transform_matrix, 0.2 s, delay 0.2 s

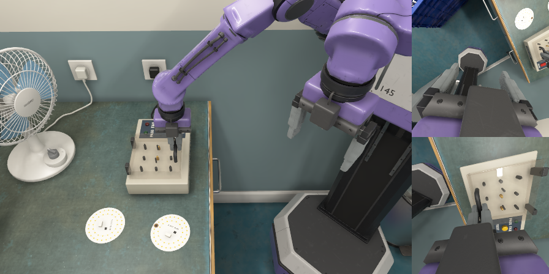R 488 -438 128, 0 0 -100, 71 -71 0, 10. L 463 -61 407, 0 0 -100, 0 -100 0, 94. Camera 856 55 819, -48 -48 -73, -70 71 -1
right matrix: 0.708 0.706 0.000 0.488 0.706 -0.708 0.004 -0.438 0.003 -0.003 -1.000 0.128; gripper: 0.010
left matrix: 1.000 0.001 0.000 0.463 0.001 -1.000 0.000 -0.061 0.000 0.000 -1.000 0.407; gripper: 0.094

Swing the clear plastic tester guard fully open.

right matrix: 0.708 0.706 0.009 0.491 0.706 -0.708 -0.005 -0.442 0.003 0.010 -1.000 0.143; gripper: 0.009
left matrix: 1.000 0.000 0.000 0.463 0.000 -1.000 0.000 -0.062 0.000 0.000 -1.000 0.407
